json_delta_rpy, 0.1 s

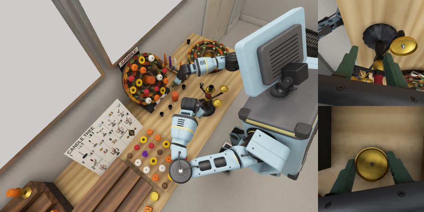R 702 -35 17, 40 11 -91, 25 -97 -1, 54. L 381 153 202, -11 -40 -91, 96 -26 0, 45. Base. Camera 229 580 1113, 36 -30 -88, -78 -62 -11

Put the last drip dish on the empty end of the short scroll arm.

{"right": {"position": {"x": -1.0, "y": -0.2, "z": 7.9}, "grip": 0.40}}
